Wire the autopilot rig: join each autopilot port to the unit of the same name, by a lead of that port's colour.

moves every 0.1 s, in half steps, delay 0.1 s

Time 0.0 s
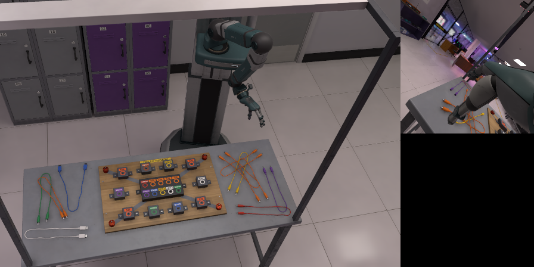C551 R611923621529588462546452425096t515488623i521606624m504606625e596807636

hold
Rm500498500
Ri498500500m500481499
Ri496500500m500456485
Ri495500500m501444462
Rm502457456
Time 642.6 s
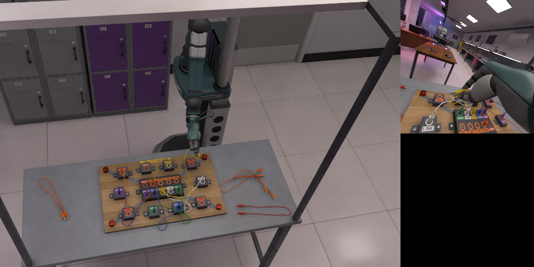C551 R532906550522586454475459412001t516535625i516558627m506545565e523799647

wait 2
R498502503500498504500
R496506507501496510500
R491510511502492520500
R489514515503488527500
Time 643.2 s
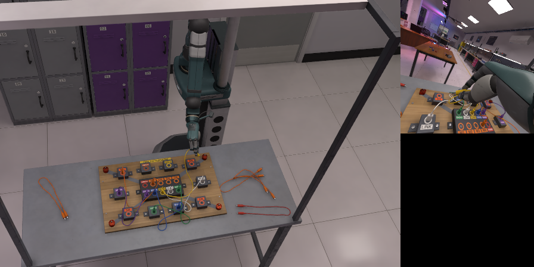C551 R532906551520587454477459412001t516535625i516558627m506545565e523799647

R490516517505484531500
R489516519506484534500
R488518521506482534500
R490520522504482533500
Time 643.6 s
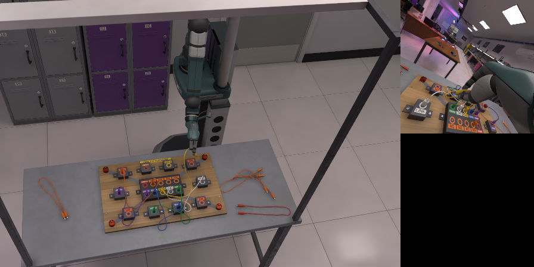C551 R529910554505591458496458409001t516535625i516558627m506545565e523798648

R488522521504482533500
R486524520506482534500
R480530523507484532500
R471538525507484532500
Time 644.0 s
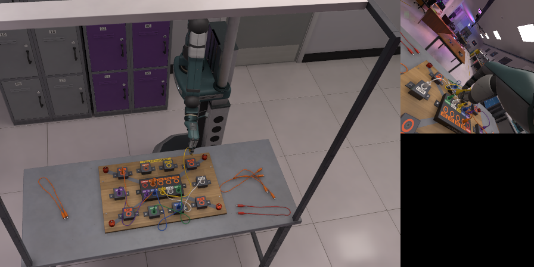C551 R525914559488591461518463409001t516535625i516558627m506545565e522799647

R455550525507488532500
R437560524505492531500
R426568515505498526500
R425572505505502519500
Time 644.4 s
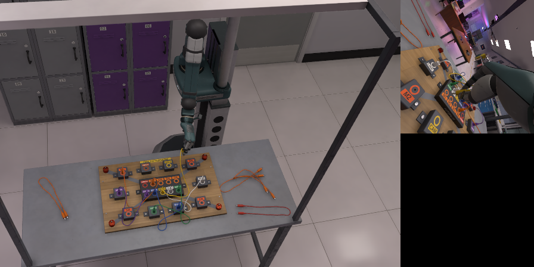C551 R516924564470588463533473410001t516535625i516558627m506545565e520802641

R438568499505504512500
R458560496502504508500t500511496i502489496
R478542501t499510497i501490497m500500499
R494524503
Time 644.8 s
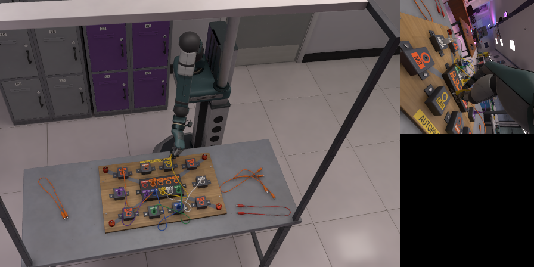C551 R503938564461586466534480408001t516535625i516557626m506545565e514812630

R500510504
Ri502490497m500500501
hold
hold
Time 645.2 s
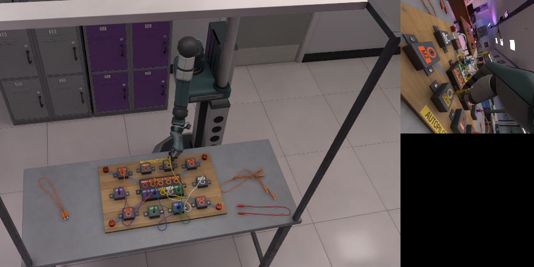C551 R502942564460585466534479408001t515535625i516557627m506545564e513815627

R499508497492504498500
R498516496484506495500
R498514496486504496500
R498508496
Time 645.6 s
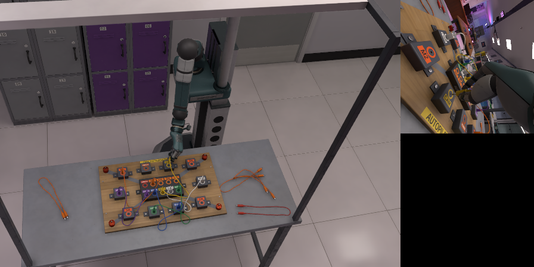C551 R502943564461584463531474409001t514535625i516557627m506545565e513818625

R498504496
R499504497
Rt502510497i501491497m500499500
R501502503
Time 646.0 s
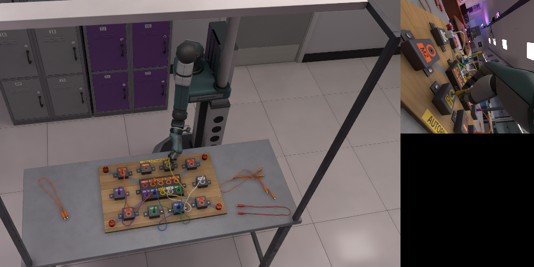C551 R502945563461583461531471409001t514535625i516557627m506545565e512820623

hold
R499502502
R498502499
R499502497
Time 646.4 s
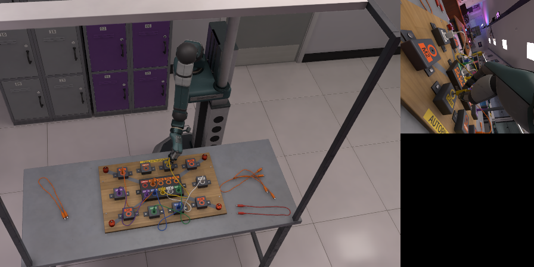C551 R502945563461583461531471409001t515535625i516557626m506544565e512821623

hold
R500502500
R502504501
hold
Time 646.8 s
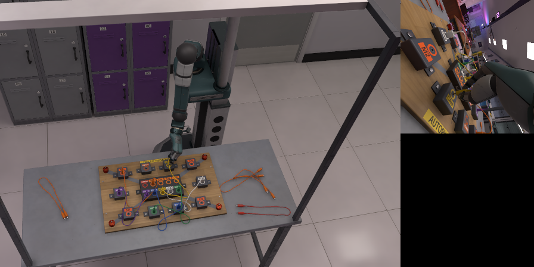C551 R502945563461583461531471409001t515535625i516558626m506544565e512821623

Ri502490497
Rt501511497i502489496
Rt501512497i502487496m500501499
Rt501514496i501486495m500501498
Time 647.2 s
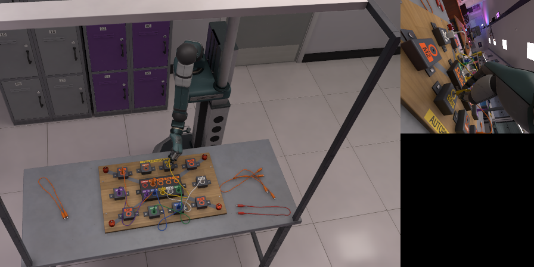C551 R502946563461583460531471409001t515535625i516558626m506544565e512821623

Rt502517495i502484494
R497504501t503519494i503481493
Rt503517494i503483493m500500499
R500506500t503519494i503481493
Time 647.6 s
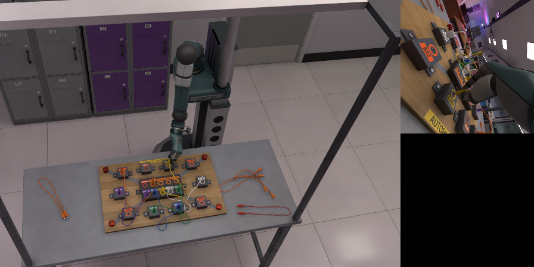C551 R502946563461583461531471409001t515536625i516557626m506545564e512821622

hold
hold
hold
R500504500
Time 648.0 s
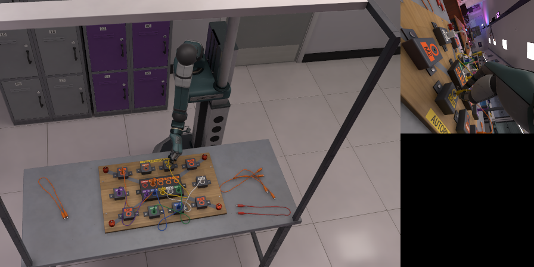C551 R502946563461583460531471409000t514536625i516557626m506545563e512822622

R500506500t503519493
R500506500
R500506500i504480492
hold
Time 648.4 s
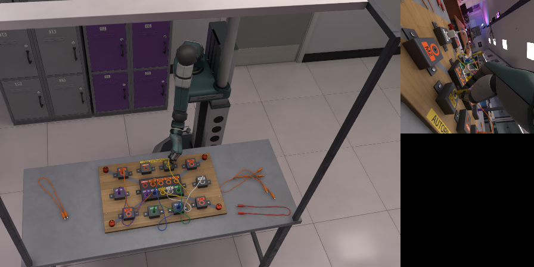C551 R502947563461583460531471409000t514536625i516558627m506545563e512822622

hold
hold
hold
R498508503
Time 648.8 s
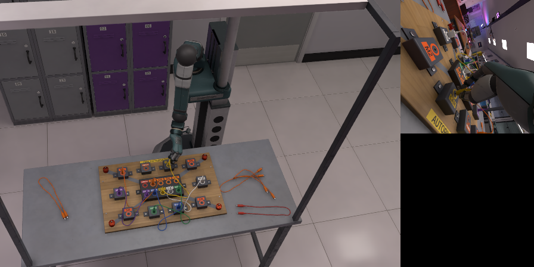C551 R502947563461583460531471409000t514537625i521557627m506545563e512822622

R498510503t502517494i498483493
R497512505
R496514507503502499500t503516495i499483494
R497514505t504515495i502483494
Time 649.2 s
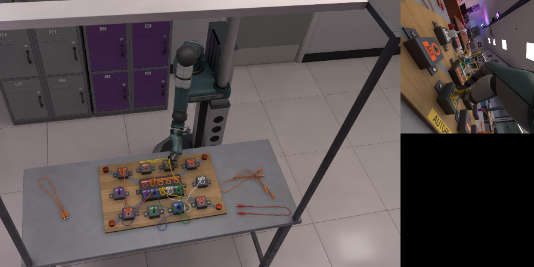C551 R502947563461583460531471409000t512537625i517558627m506545563e512823621

R499516502
R500518500
R499516502502500501500
R501514503t504513496
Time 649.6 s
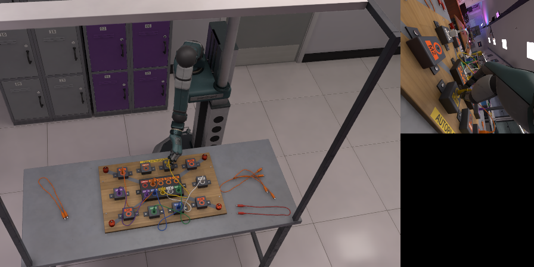C551 R502949564461583460530471409000t512538624i516559627m506545563e512824621

R500512504
R498512503
hold
hold
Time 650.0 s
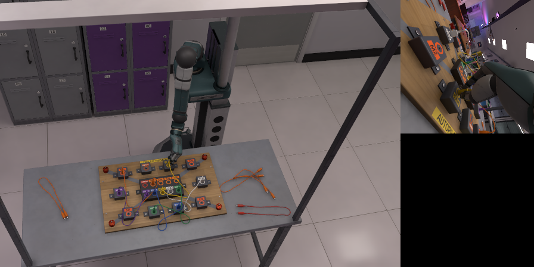C551 R502949564461583460531471409000t512538624i516559627m506545563e512824620

R497504501t503510497i502487496
R497498501t501503499i501495499
Rt500499500i500501500
Rt499497500i499503500
Rt499495499i499505499
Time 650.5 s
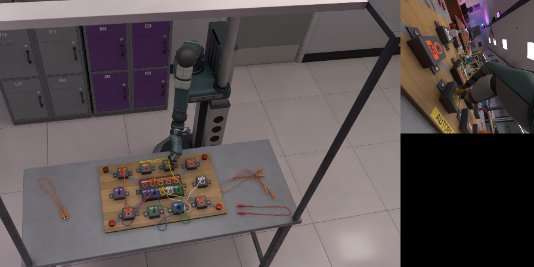C551 R502949564461583461531471409001t513537625i516560627m506545563e512824621

R498500499t501491499i499507498m500498503
Rt502494500i499505498m500499504
Ri499502499m500499508
R500498500502500501500i500498500
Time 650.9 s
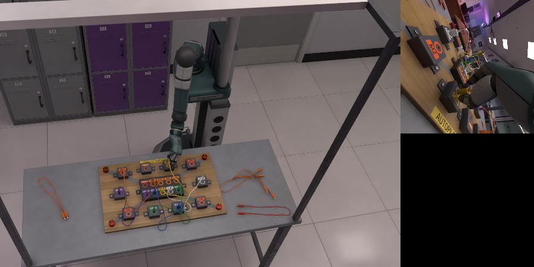C551 R501949564461583461530472409010t514530624i515566625m506544565e512824621

R501492498511496504500m500500503
R501482494524490510500m500500502
R501478494531486511500m500500502
R501478494531486511500
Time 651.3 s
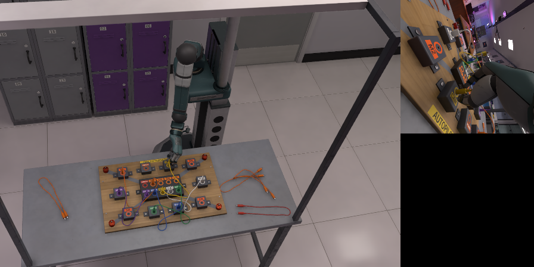C551 R501947563459585467534481408010t514529625i515565625m507543571e512820624

R500486496519492507500m500500502
Rm500500502
hold
R502500501500500500500t500505500i500495500
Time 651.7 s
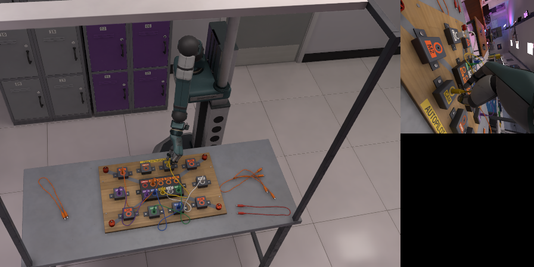C551 R501944563456587476541496409010t514529625i515565625m507543573e513814628

hold
Rt500505500i500495500
Rt501505500i501494500
Rt501505500i501495500
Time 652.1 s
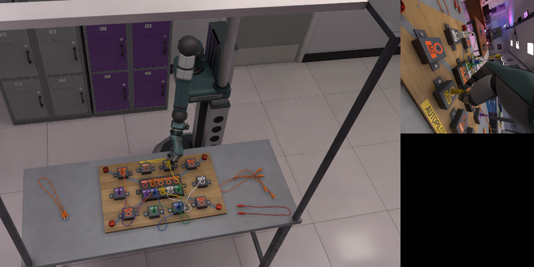C551 R502944563456587476541496409003t515533625i515560626m507543574e513814628

Rt501505500i501494500
Rt500505500i501494500
Rt500502499i500497499
Rt500508497i501491497m500500499
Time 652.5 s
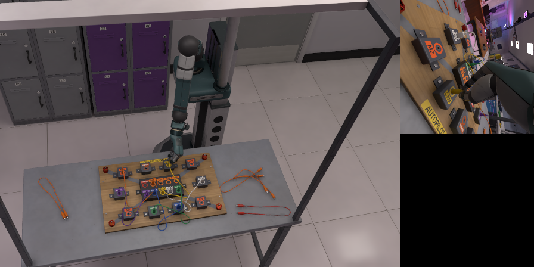C551 R502944563456587476541496409000t515537625i516556626m507543574e513814628

Rt501514496i502486495m500500497
Rt501515496i502485495
Rm500500497
Rm500500497
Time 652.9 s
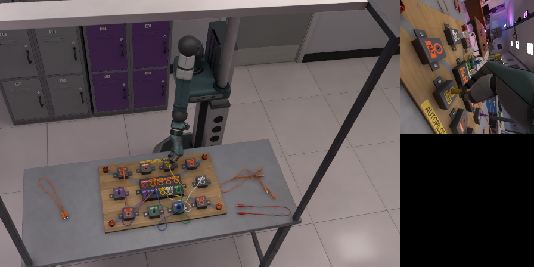C551 R502944563456587476541496409000t515538625i516554626m507543572e514814628

Rt501515495m500500497
Rm500500497
R497502501t501517494i503483494m500500497
R497506501t502520492i504479491m500500497
R497510501t502521492i504478491m500500497
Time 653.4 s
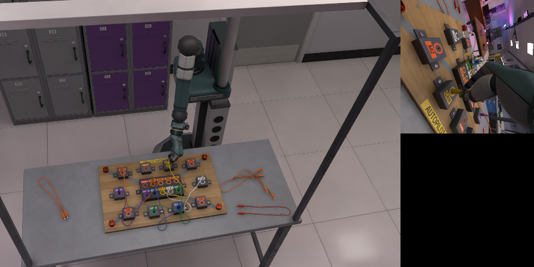C551 R502944563456587476541495409000t515539625i516554626m507543567e513814628

R497512501m500500497
R495516501m500501498
R494520499
R495522497
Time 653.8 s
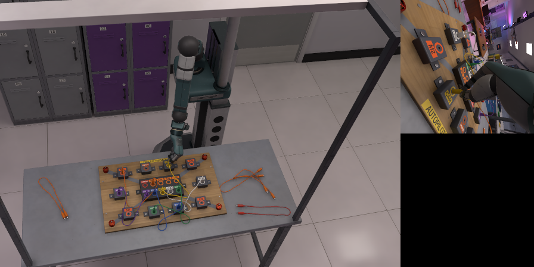C551 R502945563456586475541495409000t514540625i516555626m507544564e513815628

R497522498
R500520500
R499520502
R497520505
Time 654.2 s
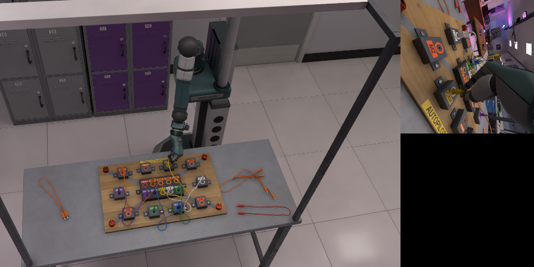C551 R502945563456586475541494409000t513540625i516555626m507544563e513815627

R495520504
R495520501
hold
R496520500
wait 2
R496522500
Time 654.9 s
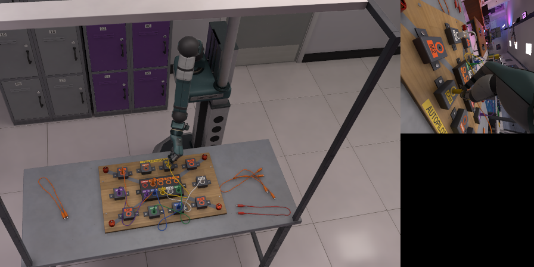C551 R502945563456586475541494409000t513540625i516555627m507544563e513815627

R495524501
R494526499
hold
R496526500
R497526501
R498526503
R497526505
R494526503
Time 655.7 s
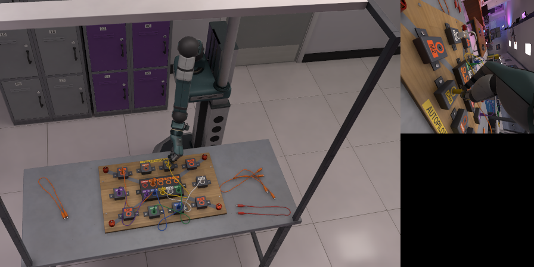C551 R502945563456586475541494409000t512540624i516555627m507544563e513816627

R492526502505502499500
hold
R495526501
hold
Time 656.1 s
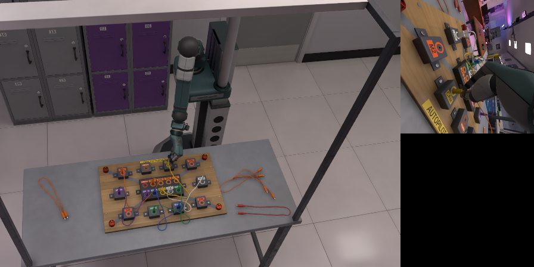C551 R502945563456586475540494409000t512540624i516555627m507544563e513816627

hold
R495528501
R495530501
R493532500
R492534498
R496534500
hold
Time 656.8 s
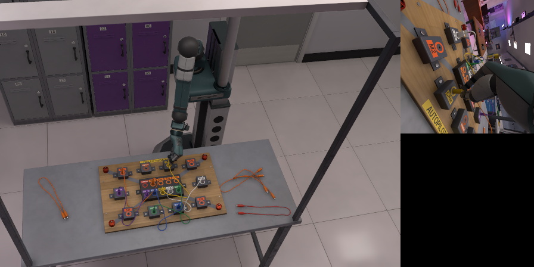C551 R502945563456586475540494409000t512540624i516555627m507544563e513816627

R495532504
R496532507
R493532505
R492532502
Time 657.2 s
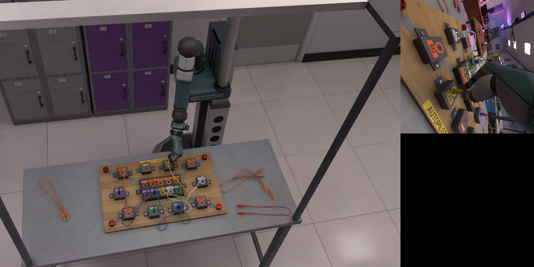C551 R502945563456586474540493409000t512540624i516556627m507544563e513816627

hold
R495532501
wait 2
R495536501
R492538502
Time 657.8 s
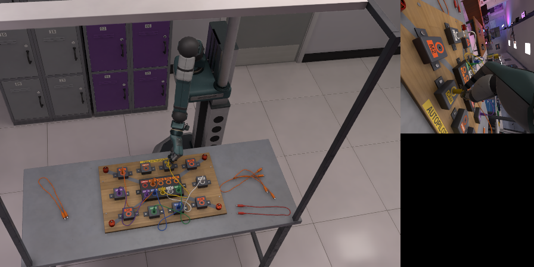C551 R502945563456586475540494409000t512540624i516555627m507544563e513816627

R493538500
R491540499
R493540500
R496540502
R495540504
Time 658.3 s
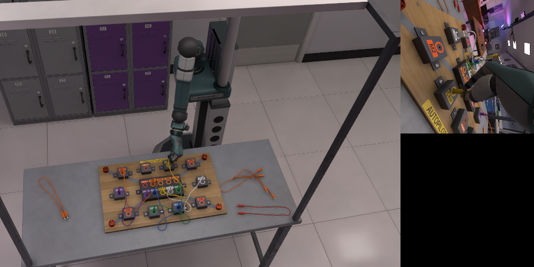C551 R502945563456586474540493409000t512540624i516555627m507544563e513816626

R494540506t505514496i503483494
R493540505t504508498i502488497m500500501
R491540504m500500503
hold
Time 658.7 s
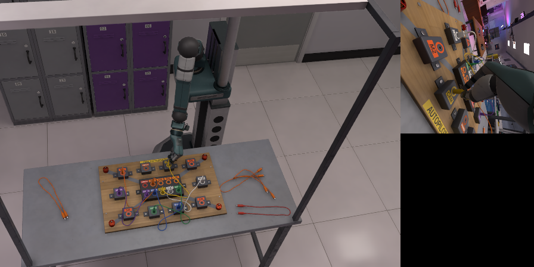C551 R502945563456586474540493409000t512540624i516556627m507544564e513816626

R492540502m500500504
hold
R494540503
hold
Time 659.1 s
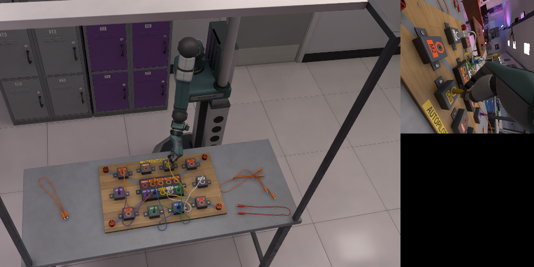C551 R502945563456586474540493409000t512540625i516555627m507544568e513816626

hold
R492532502m500499501
R492526502
R493520500t503504498i501493498m500500502
R493512500t503496499i500502499m500500504
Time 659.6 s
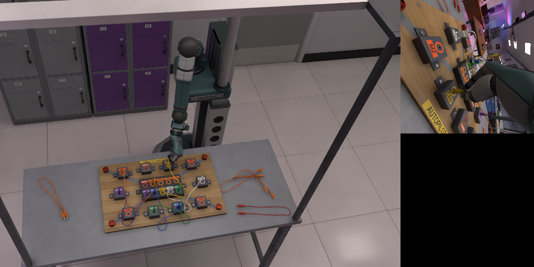C551 R502945563456586475540494409000t512539625i516555627m507543569e513816627

R493506500t503491500i499509500m500500505
R493502500503502499500t502490500i498513500
R496500500i499514498
Rt500497500i499507497
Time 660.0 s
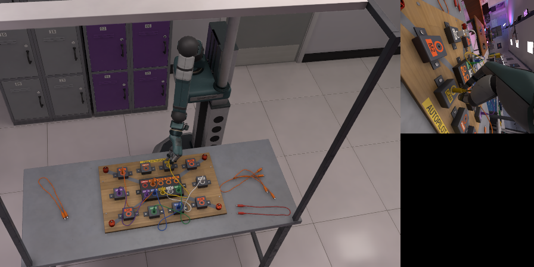C551 R501945563457587477540495408008t515531624i515563627m507543574e513815628

R500500500i500500499
Ri500497500
hold
hold
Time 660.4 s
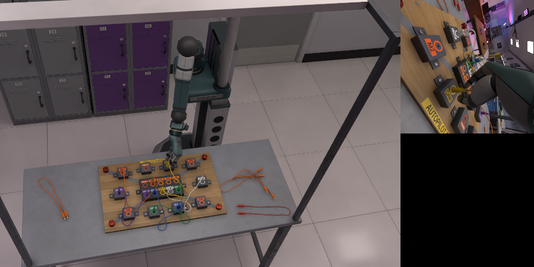C551 R501945563457587477539495408011t515529624i515566625m507543574e513815628

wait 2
R512484507500498500500
R525466512500494500500
R530440513500494500500
R531428507499496497500t500496500i500504500
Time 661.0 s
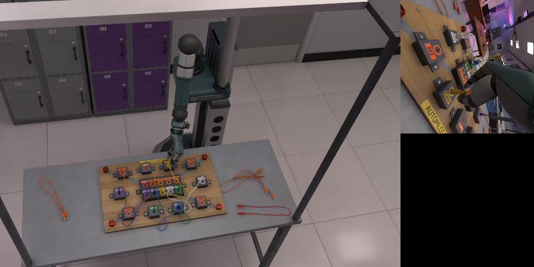C551 R503941564457587476541495409010t515529624i515565625m507543574e514812630

R550440485500500488500
R573462466503502479500
R587482451505506475500
R592492445504508473500
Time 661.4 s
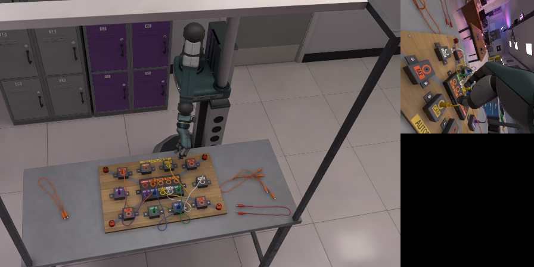C551 R514930562464590476542493409015t515526624i515568625m507543574e519804639

R594498446504508473500
R596498447504508473500
R597500445506510474500
R597500445506512474500
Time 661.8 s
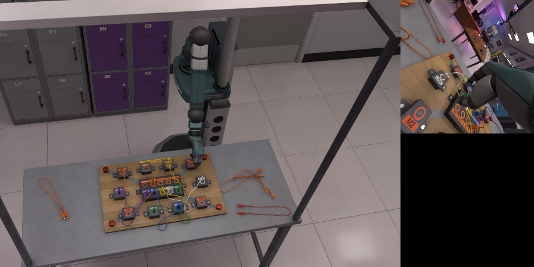C551 R533929551481596482534489407016t515525624i515569625m507543574e526807635

R596500447506512474500
R596498447508512475500
R596500447510514476500
R594500446510514476500
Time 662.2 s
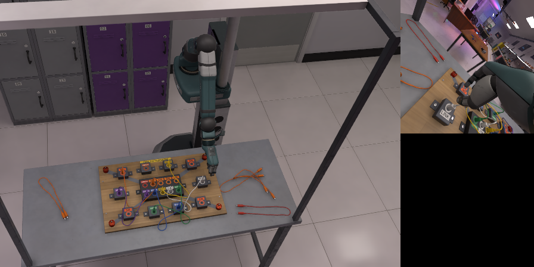C551 R553929539498599488524489403016t515525624i515569625m507543574e533813630

R593504448509514477500
R593510448509516477500
R587528451509516477500
R582548455508514479500
